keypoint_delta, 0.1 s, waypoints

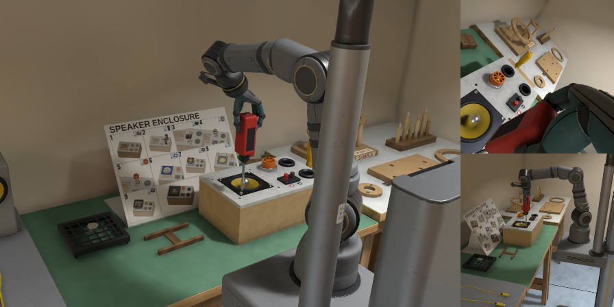R 62 407 1171, 0 100 -2, 82 1 57, 36, tips 12 12 105, 19 61 105, 5 61 105. Base. Camera 729, 2 38 92, 100 -5 0

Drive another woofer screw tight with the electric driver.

R500498499514501510487501492t502527494i500487497m499488496 B499501500
